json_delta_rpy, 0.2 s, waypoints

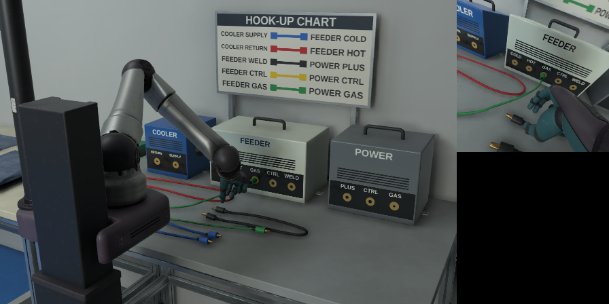R 514 -38 885, 8 32 -94, 100 -1 9, 25, tips 15 26 124, 23 67 125, 6 67 125, -10 40 66, -22 39 59. Base. Camera -830 -843 1547, 82 48 -31, 50 -86 -2

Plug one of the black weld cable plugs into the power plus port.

{"arm": {"position": {"x": 0.7, "y": 12.2, "z": -12.9}, "rotation": {"roll": -3.2, "pitch": 0.6, "yaw": 1.0}, "thumb": {"thumb_x": -0.3, "thumb_y": 0.0, "thumb_z": -0.7}, "index": {"index_x": 0.4, "index_y": 0.1, "index_z": 0.0}, "middle": {"middle_x": 0.0, "middle_y": 0.1, "middle_z": 0.0}, "ring": {"ring_x": -0.1, "ring_y": -0.1, "ring_z": -0.1}, "little": {"little_x": 0.1, "little_y": 0.1, "little_z": 0.1}}, "base": {"forward": -0.2, "left": 0.1, "turn_left": 0.0}}
